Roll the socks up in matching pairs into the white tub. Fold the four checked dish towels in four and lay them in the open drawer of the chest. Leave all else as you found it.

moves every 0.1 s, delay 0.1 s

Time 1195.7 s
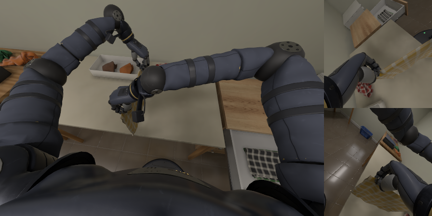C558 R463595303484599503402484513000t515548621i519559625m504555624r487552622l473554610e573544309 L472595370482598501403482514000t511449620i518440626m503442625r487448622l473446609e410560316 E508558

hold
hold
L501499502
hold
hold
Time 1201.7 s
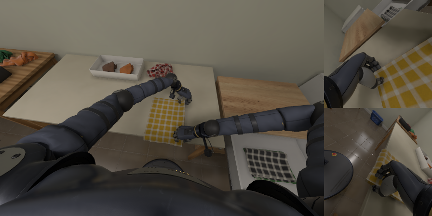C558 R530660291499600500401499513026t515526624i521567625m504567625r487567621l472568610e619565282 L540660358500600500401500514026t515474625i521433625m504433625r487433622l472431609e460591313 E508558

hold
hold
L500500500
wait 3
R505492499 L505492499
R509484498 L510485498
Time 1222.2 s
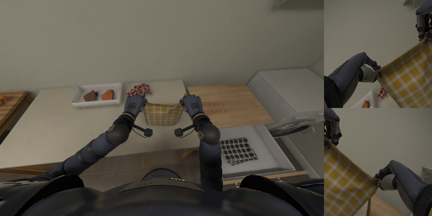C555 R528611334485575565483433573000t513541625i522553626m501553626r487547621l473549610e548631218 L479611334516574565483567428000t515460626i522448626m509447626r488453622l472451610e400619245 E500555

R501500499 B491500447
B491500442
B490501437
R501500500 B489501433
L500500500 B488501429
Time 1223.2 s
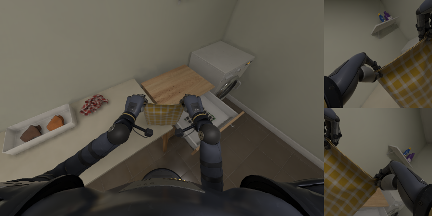C555 R528611334485575565483433573000t513541625i522553626m501553626r487547621l473549610e548631216 L479611334515574565483567428000t515460625i522448626m509447626r488453622l472451610e401619246 E500555

B486501415
R501500500 B486501415
B486501415
B486501415
B486501415
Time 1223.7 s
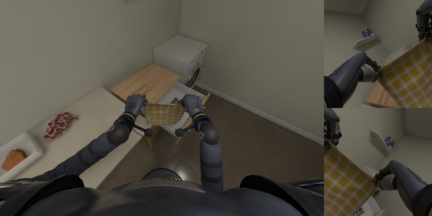C555 R528611334485575565483433573000t513541625i522553626m501553626r487547621l473549610e548631219 L479611334516574565483567428000t515461625i522448626m509447626r488453622l472451610e400619244 E500555

B487501416
B487501418
B487501420
B488501423
B488501426
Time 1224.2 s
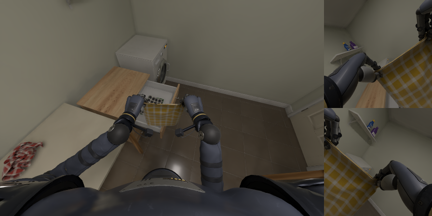C555 R528611334485575565483433573000t513541625i522553626m501553626r487547621l473549610e548631219 L479611334516574565483567428000t515460625i522448626m509447626r488453622l472451610e400619244 E500555

B488501429
B489501433
B490501438
B491501442
R499500500 B492501447
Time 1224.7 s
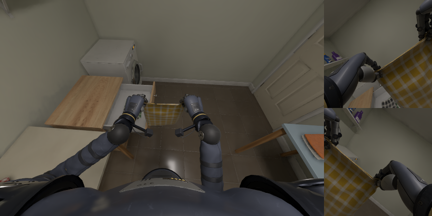C555 R528611334485575565483433573000t513541625i522553626m501553626r487547621l473549610e548631218 L479611334516574565483567428000t515460625i522448626m509447626r488453622l472451610e400619245 E500555

B492501452
L498501500 B493501458
B494501463
L498500500 B495501469
B496501475
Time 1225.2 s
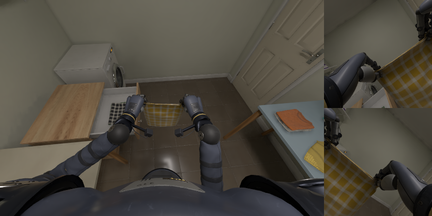C555 R528611334485574565483433573000t512541625i522553626m501553626r487547621l473549610e548631218 L479611334516574565483567428000t515460625i522448626m509447626r488453622l472451610e401619246 E500555

B497501481
L498500500 B498501487
R499500500 L497500500 B499501494
B502501498
B506501500
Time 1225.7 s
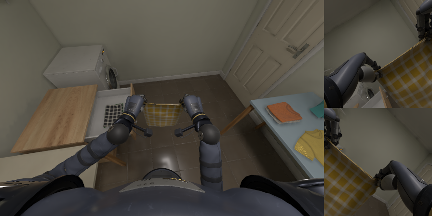C555 R527611334485574565483433573000t512541625i522553626m501553626r487547621l473549610e548631217 L479611334515574565483567428000t515460625i522448626m509447626r488453622l472451610e401619246 E500555

L499501501 B512501500
B519501499
B525500496
R501501503 B531500494
B537500495
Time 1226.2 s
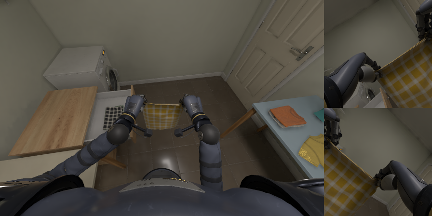C555 R528611334485574565483433573000t512541625i522553626m501553626r487547621l473549610e548631215 L479611334516574565483567428000t515460625i522448626m509447626r488453622l472451610e401619245 E500555

B542500497
B546500496
B551500496
B556500496
L499501502 B560499497
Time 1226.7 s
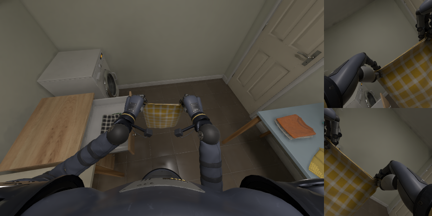C555 R528611334485574565483433573000t512541625i522553626m501553626r487547621l473549610e548631217 L479611334516574565483567428000t515460625i522448626m509447626r488453622l472451610e401619247 E500555

B564499497
B567499498
B569499499
B570499500
B572499501
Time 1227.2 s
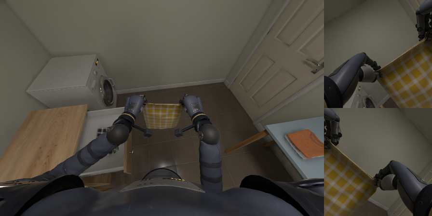C555 R528611334485575565483433573000t512541625i522553626m501553626r487547621l473549610e548631213 L479611334516574565483567428000t515460625i522448626m509447626r488453622l472451610e401619242 E500555

B573499501
B574500501
B574500502
B573500501
B572500501
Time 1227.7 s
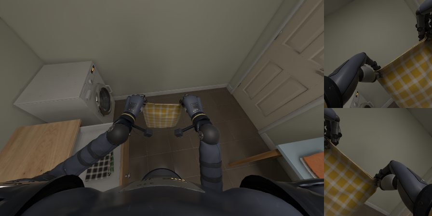C555 R528611334485575565483433573000t512541625i522553626m501553626r487547621l473549610e548630216 L479611333516574565483567427000t515460625i522448626m509447626r488453622l472451610e401619246 E500555

B570500501
B567500501
B565500500
B562500500
B558500500
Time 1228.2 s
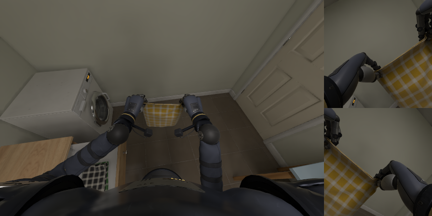C555 R528611334485575565483433573000t512541625i522553626m501553626r487547621l473549610e548630213 L479611333516574565483567428000t515460625i522448626m509447626r488453622l472451610e401619243 E500555

B554500501
B549500501
B544500500
B539500500
B534500500
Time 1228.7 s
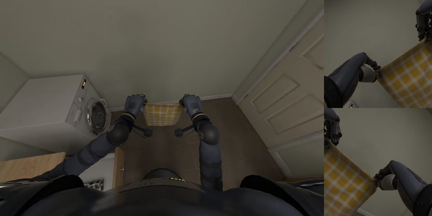C555 R528611334485575565483433573000t512541625i522553626m501553626r487547621l473549610e548630214 L479611333516575565483567427000t515460625i522448626m509447626r488453622l472451610e401619244 E500555

B528500500
B522500500
B516500500
B509500500
B503500501
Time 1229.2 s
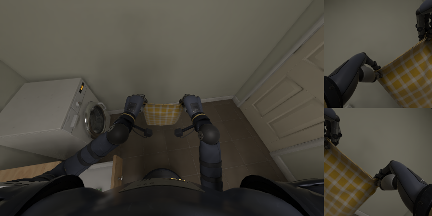C555 R528611333485575565483433573000t512541625i522553626m501553626r487547621l473549610e548630215 L479611333516575565483567427000t515460625i522448626m509447626r488453622l472451610e401619245 E500555

B500500505
B500500510
B500500517
B500500523
L498501501 B500500530
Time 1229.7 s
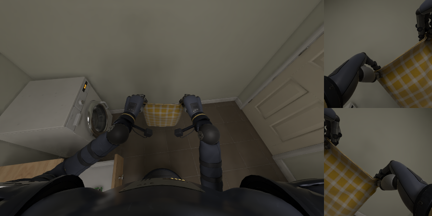C555 R528611334485574565483433573000t512541625i522553626m501553626r487547621l473549610e548631216 L479611334515574565483567428000t515460625i522448626m509447626r488453622l472451610e401619247 E500555

B500500535
R500499499 L498500499 B500500541
B500500546
L498500500500499500500 B500500552
R500500501 B500500556
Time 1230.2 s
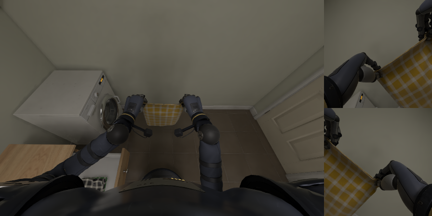C555 R527611334485575565483433573000t512541625i522553626m501553626r487547621l473549610e548631217 L479611333515574565483567427000t515460625i522448626m509447626r488453622l472451610e401619246 E500555

B500500561
B500500566
B500500570
B500500573
R500500500 L498501500 B500500576
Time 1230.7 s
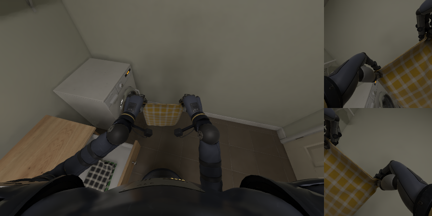C555 R527611334485575565483433573000t513541625i522553626m501553626r487547621l473549610e547631215 L479611333515574565483567427000t515460625i522448626m509447626r488453622l472451610e402619249 E500555

R500500500 B500500579
B499500581
B499500583
B500500584
B500500585
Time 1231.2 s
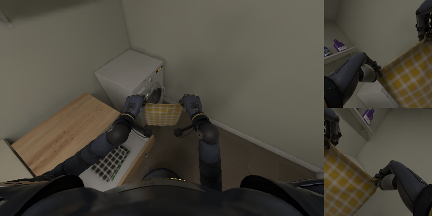C555 R527611334485575565483433573000t513541625i522553627m501553626r487547621l473549610e547630215 L478611333515574565483567427000t515460625i522448626m509447626r488453622l472451610e402619249 E500555

B500500586
L499500500 B500500586
B500500585
B500500583
B500500582
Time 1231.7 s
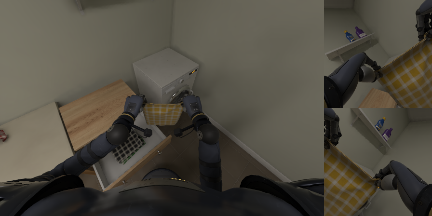C555 R527611334485575565483433573000t513541625i522553627m501553626r487547621l473549610e547630215 L478611333515574565483567427000t515460625i522448626m509447626r488453622l472451610e402619249 E500555

B500500580
B500500577
B500500574
B500500571
B500500567
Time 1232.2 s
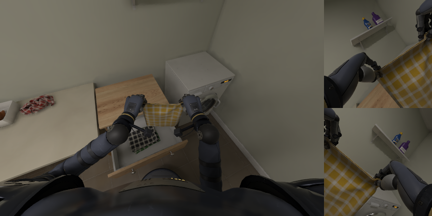C555 R527611334485575565483433573000t513541625i522553627m501553626r487547621l473549610e547630217 L478611333515574565483567427000t515460625i522448626m509447626r488453622l472451610e401619246 E500555

B500500562
B500500558
B500500553
B500500548
B500500542
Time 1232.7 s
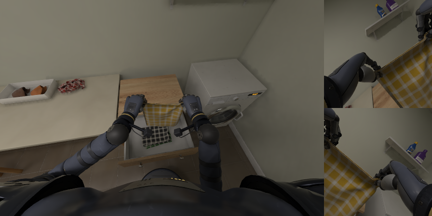C555 R527611334485575565483433573000t513542625i522554627m501553626r487547621l473549610e547630216 L478611333515574565483567427000t515460625i522448626m509447626r488453622l472451610e401619248 E500555

R502500499 L500500500 B500500536
B500500530
B500500525
B500500518
R502500500 L500501501 B500500512
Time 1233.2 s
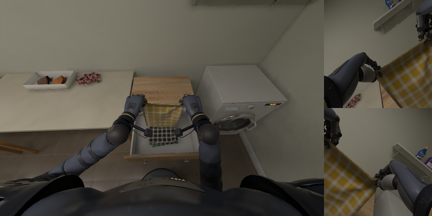C555 R527611334485575565483433573000t513542625i522554627m501553626r487547621l473549610e547630216 L479611333515574565483567427000t515460625i522448626m509447626r488453622l472451610e401619247 E500555

hold
hold
L499500500
hold
hold
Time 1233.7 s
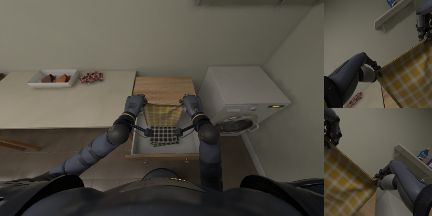C555 R528611334485575565483433573000t513542625i522554627m501553626r487547621l473549610e548630216 L479611334515574565483567427000t515460625i522448626m509447626r488453622l472451610e401619246 E500555

R500500500 L500500500500500500500
E500510
E500526
E500539
E500535
hold
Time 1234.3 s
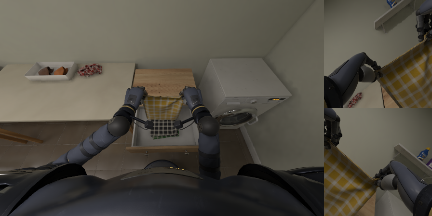C560 R528610335485575565483433573000t513542625i522554627m501553626r487547621l473549610e548629218 L479609335516574565483567428000t515460625i522448626m509447626r488453622l472451610e401618248 E500560

hold
hold
hold
hold
hold
R501503496 L499503496
